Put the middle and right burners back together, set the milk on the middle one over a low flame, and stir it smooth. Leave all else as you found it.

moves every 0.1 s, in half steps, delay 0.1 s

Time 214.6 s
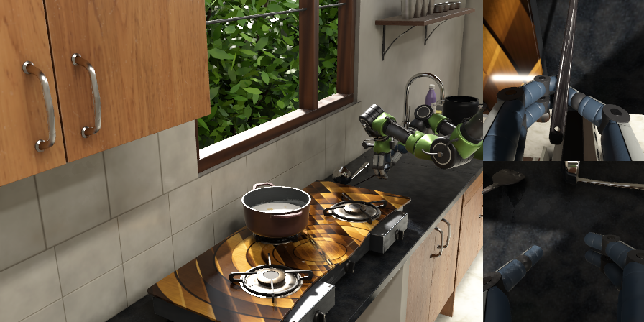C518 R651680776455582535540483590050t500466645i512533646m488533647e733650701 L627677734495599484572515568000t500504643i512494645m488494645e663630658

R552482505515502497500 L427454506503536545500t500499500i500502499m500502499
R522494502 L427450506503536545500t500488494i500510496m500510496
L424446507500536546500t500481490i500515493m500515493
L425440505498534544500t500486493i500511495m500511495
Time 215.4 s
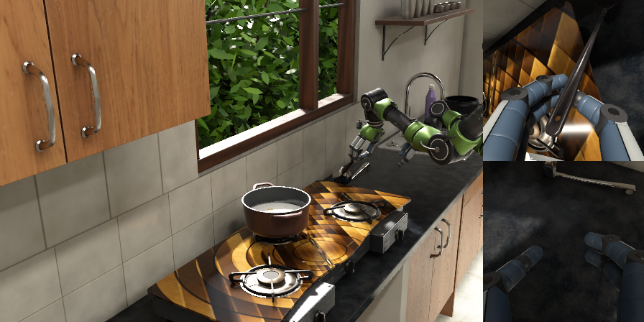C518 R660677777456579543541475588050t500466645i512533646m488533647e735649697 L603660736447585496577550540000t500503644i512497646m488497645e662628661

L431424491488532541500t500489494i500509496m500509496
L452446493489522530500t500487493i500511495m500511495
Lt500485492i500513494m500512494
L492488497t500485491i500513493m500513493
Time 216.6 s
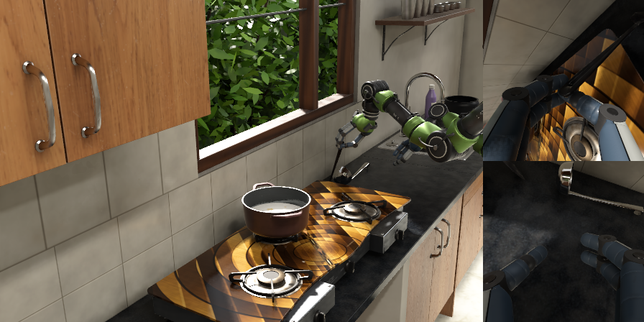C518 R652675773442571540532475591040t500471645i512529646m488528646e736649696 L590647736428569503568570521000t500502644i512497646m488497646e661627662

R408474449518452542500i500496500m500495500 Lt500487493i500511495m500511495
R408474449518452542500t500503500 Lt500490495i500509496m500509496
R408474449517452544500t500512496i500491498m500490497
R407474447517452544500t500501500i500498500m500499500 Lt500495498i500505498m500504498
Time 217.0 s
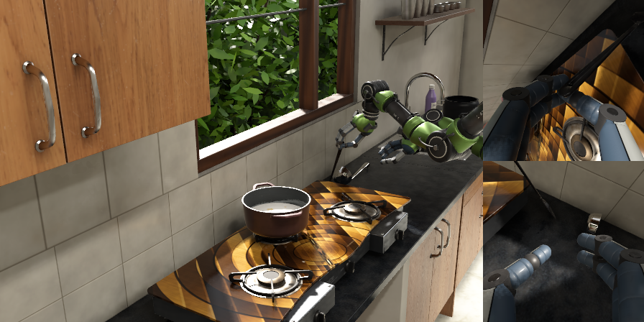C518 R635670763416549525511470595026t500479645i512523646m488521646e736650699 L590647736428569503568570521000t500502643i512498646m488498646e661627662

R405474449517452544500t500498501i500499501 Lt500494497i500506497m500506497
R406474452517454544500 Lt500492496i500507497m500507497
R409476454518454542500 Lt500491495i500508496m500508496
R412476460516456541500 Lt500489494i500509495m500509495
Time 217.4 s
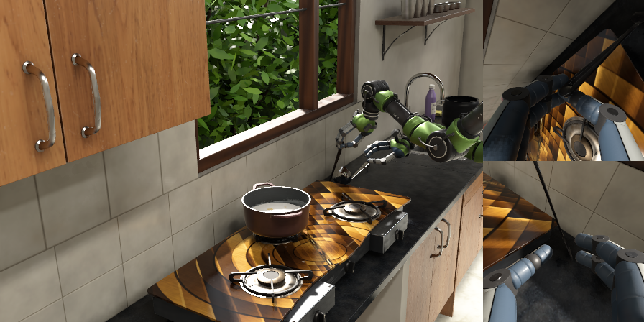C518 R621666756404528508497463593027t500478645i512522647m488522646e733651704 L590647736428569503568570521000t500502644i512497646m488497646e661627662

R417478466516458538500t500499500 Lt500488493i500511495m500511495
R421480474514460534500 Lt500489494i500510495m500510495
R425482479513462533500 Lt500488494
R441484484510470526500 Lt500494497i500506497m500506497
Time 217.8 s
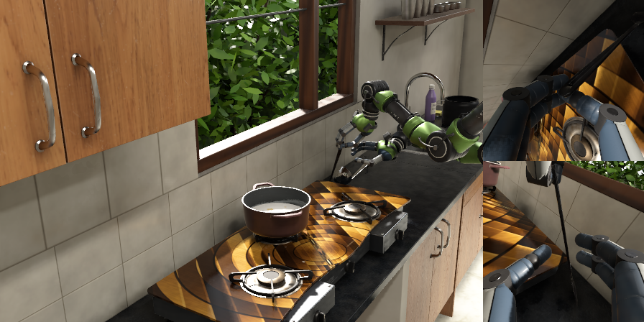C518 R607663751401508487484453587028t500477646i512522647m488522646e725652714 L590647736428569503568570521000t500501643i512498646m488498645e661627662

Lt500496498i500504498m500504498
hold
Lt500493497i500506497m500506497
Lt500490495i500509496m500508496
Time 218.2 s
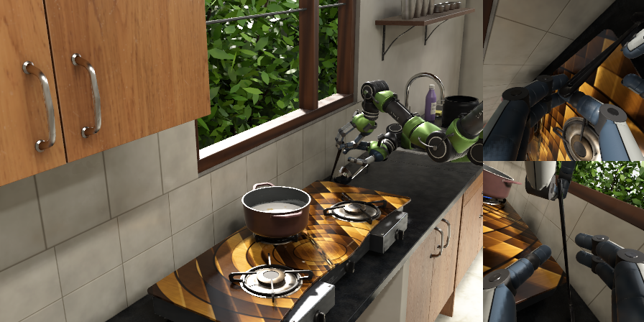C518 R601661749403500476480449584028t500477646i512522647m488522646e717651720 L590647736428569503568570521000t500502644i512497646m488497646e661627662

Lt500488494i500510495m500510495
hold
Lt500492496i500507497m500507497
R492498497t500503499i500498499m500498499 Lt500497498i500504498m500504498
R482498494t500510497i500492498m500493498
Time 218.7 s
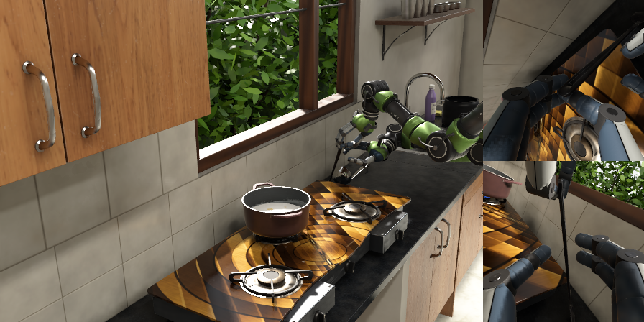C518 R601661749403500476480449583028t500477646i512522647m488522646e717651720 L590647736428569503568570521000t500501643i512497646m488497645e661627662

R469498491t500503499i500497499m500498500 Lt500495498i500505498m500505498
R465498490t500510496i500491497m500492498 Lt500490495i500509496m500509496
R460498489t500499501i500500501m500501501 Lt500488494i500510495m500510495
R460498489503500500500t500506499i500495499m500496499 Lt500489494
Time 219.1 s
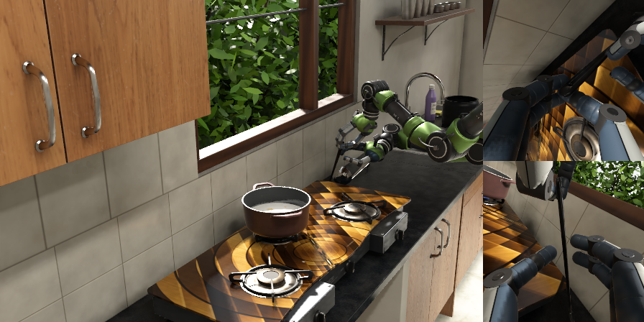C518 R596661748403500476480449583013t500485643i512515645m488516645e715651722 L590647736428569503568570521000t500502643i512498646m488498645e661627662

R467498490t500494503i500505502m500503502 Lt500492496i500508497m500507497
Lt500497499i500504499m500504499
Rm500503501 Li500504498
Lt500497499i500503498m500503499
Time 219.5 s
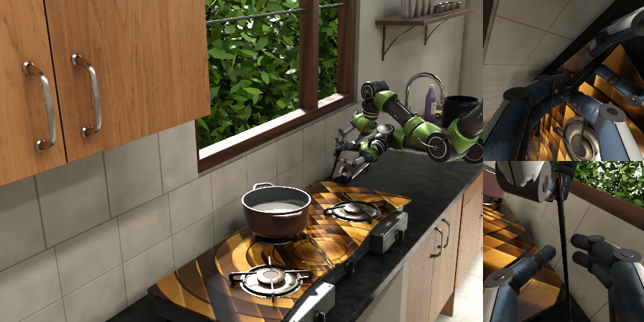C518 R591661747403500476480448583019t500481645i512518646m488518647e712650723 L590647736428569503568570521000t500502644i512497646m488497646e661627662

R501498498t500505500i500495500m500495500 Lt500498499
Rt500505500i500495500m500495500 Lt500496498i500504498m500504498
Rt500505500i500495500m500495500 Lt500494497i500506497m500506497
Rt500505500i500495500m500495500 Lt500492496i500508497m500507497
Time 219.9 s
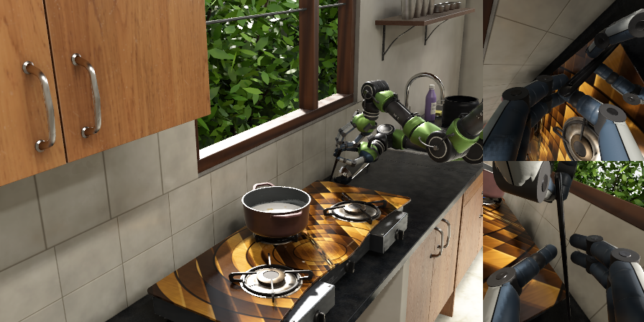C518 R591661747403500476480448583013t500484645i512515647m488515647e711650723 L590647736428569503568570521000t500502644i512497646m488497646e661627662

Rt500505500i500495500m500495500 Lt500490495i500509496m500509496
Rt500505500i500495500m500495500 Lt500494497i500506497m500506497
Rt500505500i500495500m500495500 Lt500497498i500504498m500504498
Rt500503500i500499500m500494500 Lt500498499i500503499m500503499
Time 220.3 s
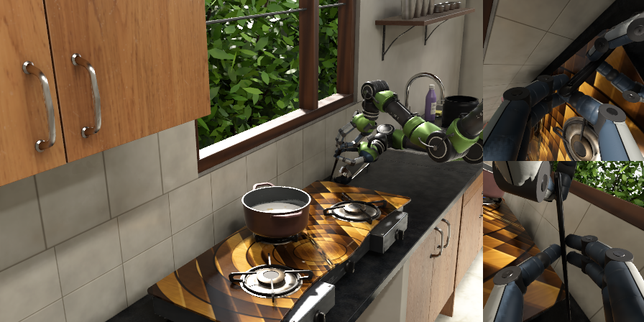C518 R591661747403500476480448583003t500490646i512510647m488510647e711650723 L590647736428569503568570521000t500502644i512498646m488498646e661627662

Rt500509496i500493497m500493497
Rt500519489i500485492m500486492 Lt500496498
Rt500526483i500479489m500480488 Lt500497499
Rt500524485 Lt500496499i500504498m500504498
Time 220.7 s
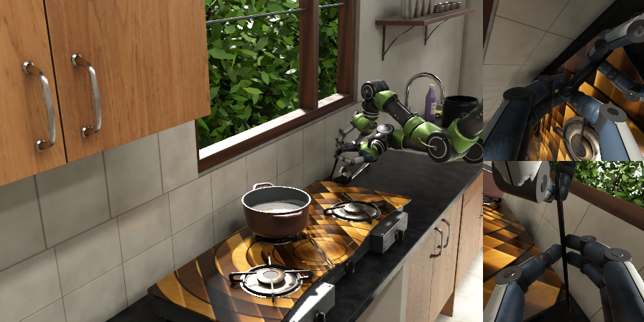C518 R591661747403500476480448583000t500492645i512509646m488509647e711650723 L590647736428569503568570521000t500502644i512497646m488497646e661627662

Rm500479489 Lt500495498i500505498m500505498
Ri500479489 Lt500496498i500504498m500504498
Lt500497498i500503498m500503498
Lt500496498i500504498m500504498
Lt500493497i500506497m500506497
Lt500495498i500505498m500505498
Lt500500499i500501499m500501499
Lt500503501i500499500m500499500
hold
Lt500501500i500501500m500501500
L504492488i500501500m500501500
L511480463503500502500
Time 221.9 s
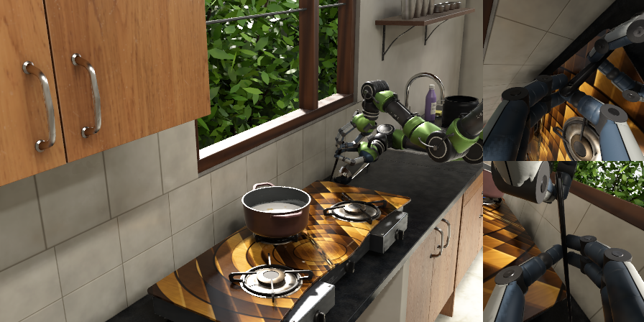C518 R591661747403500476480448583000t500493644i512509646m488509646e711650723 L590647736428569503568570521000t500503644i512497646m488497646e661627662

L518470438505498506500
L520464419509496507500i500500499m500499500
Rt500522487 L520466406515490509500t500501500i500498500m500498500
R501494498 L514474394524480508500t500510501i500490501m500490501
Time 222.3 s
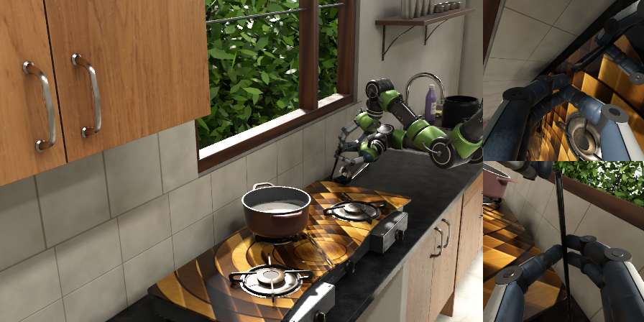C518 R591661747403500476480448583000t500493644i512509646m488509646e711650723 L592644728426567504566571523000t500504644i512497646m488497646e664632657

R500486500497502500500 L510482383531468509500t500522502i500479502m500479502
R499472502496502499500 L504490371541458509500t500525502i500477501m500477501
R500456503494504498500 L500496363548452507500i500482500m500482500
R502436507491506498500 L499500358552450505500
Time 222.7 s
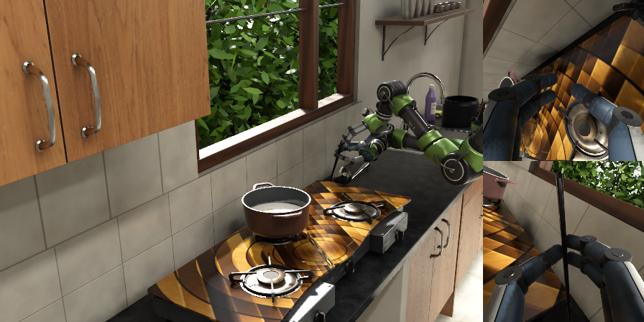C518 R591659747403500477480449584000t500493644i512509646m488508646e711650723 L594640711422563503558569543025t500522646i512480647m488480648e669641643

R503418510487508497500 L499500355553450503500m500496499
R505400514484510498500 L499502352554450502500i500499500
R506386515480512497500 L497502351554450499500
R506378515477512497500 L498500349555450495500t500499500
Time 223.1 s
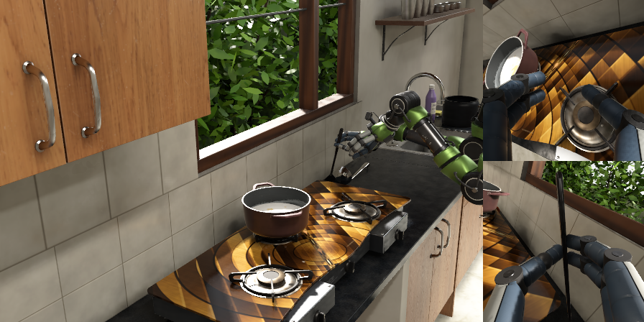C518 R591648749402501481483455587000t500493644i512509646m488508646e711650724 L593640688421561500540553575042t500530646i512471647m488471647e678649625

R506374512474514498500 L497500348553450491500i500501500m500501500
R501374506474514498500 L498500346551450487500
R495376496475514496500 L495500347551450484500
R486380482475514496500 L497500345548450481500
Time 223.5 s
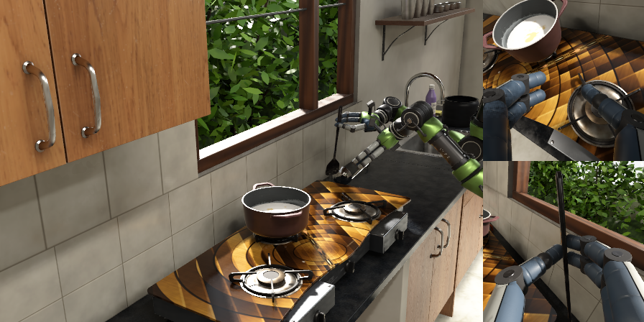C518 R591628752401501488489467594000t500493644i512509646m488508646e710650725 L593641664424565497518525595041t500530646i512471647m488472646e690651611

R477382467475514496500 L495500347544448479500
R467388449476514499500t500522488i500478489m500478488 L497500345541448474500
R459394432477512497500 L494500345538448471500
R452404419478512498500 L494498345536448470500
